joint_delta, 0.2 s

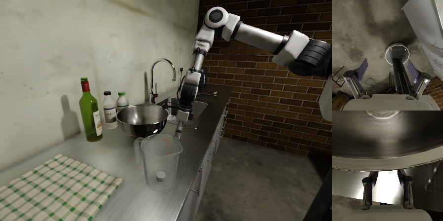R joints 127 44 109 -96 -24 89, 478 -482 34, 14 -10 -98, -58 -82 0, 50. L joints 151 0 93 0 -57 0, 563 247 345, 0 0 -100, 0 -100 0, 96. Torso joints 791. Camera 786 90 409, -36 -86 -37, -92 38 2

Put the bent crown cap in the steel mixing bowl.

R480490487499516507500 L499500499500500500500
